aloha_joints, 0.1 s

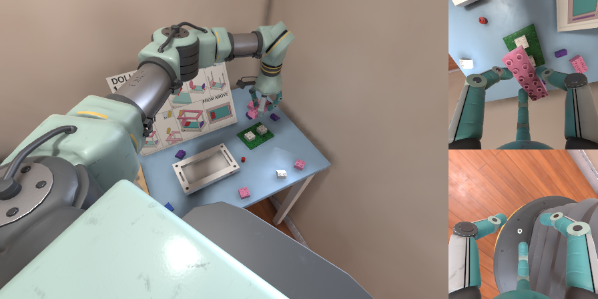R joints -9 14 -50 30 -142 49 94, -93 -237 426, -54 12 -84, 22 97 -1, 60, tips 0 -38 147, 33 19 147, -33 19 147. L joints 84 28 -94 60 -122 98 78, 625 241 940, -1 0 -100, 25 97 0, 39, tips 0 30 146, 22 -13 146, -23 -13 146. Torso joints 434. Base. Head 34 54. Camera 85 41 1460, 49 33 -81, 56 -83 0
[1.462, 0.487, -1.634, 1.046, -2.125, 1.719, 1.359, 0.27, 0.000, 0.030, 0.146, 0.022, -0.013, 0.146, -0.023, -0.013, 0.146, -0.158, 0.250, -0.870, 0.522, -2.479, 0.857, 1.646, 0.42, 0.000, -0.038, 0.147, 0.033, 0.019, 0.147, -0.033, 0.019, 0.147, 0.434, 0.000, 0.000, 0.000, 0.593, 0.940]

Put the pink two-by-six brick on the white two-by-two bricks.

[1.338, 0.441, -1.627, 0.943, -2.130, 1.580, 1.281, 0.17, 0.000, 0.023, 0.144, 0.022, -0.009, 0.145, -0.023, -0.009, 0.145, -0.158, 0.250, -0.870, 0.521, -2.478, 0.857, 1.645, 0.42, 0.000, -0.038, 0.147, 0.033, 0.019, 0.147, -0.033, 0.019, 0.147, 0.434, 0.000, 0.000, -0.001, 0.593, 0.940]
